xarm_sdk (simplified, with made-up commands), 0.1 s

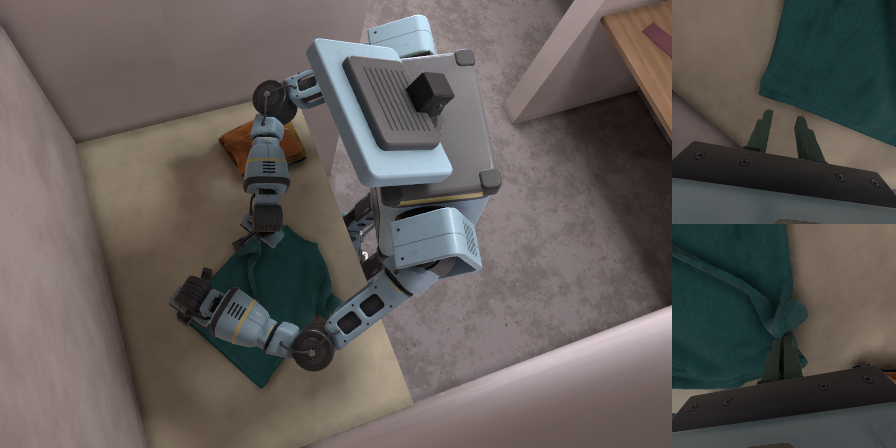R 375 56 78, 12 -10 -99, 75 -65 15, 3. L 561 270 92, 13 2 -99, -79 61 -9, 32. Base. Camera 381 623 1670, -13 -35 -93, -99 10 11
right.set_servo_cartesian([375.1, 55.8, 78.0, 171.1, 0.0, 49.1])
right.set_gripper_position(20)
left.set_servo_cartesian([561.1, 269.9, 91.8, -174.6, 5.6, -127.2])
left.set_gripper_position(246)
base.move(0.0, 0.0, 0.0)

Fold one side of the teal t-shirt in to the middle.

right.set_servo_cartesian([362.5, 66.9, 63.1, 176.5, 0.0, 49.1])
right.set_gripper_position(0)
left.set_servo_cartesian([561.1, 269.8, 91.7, -174.6, 5.6, -127.2])
base.move(0.0, -0.1, 0.0)
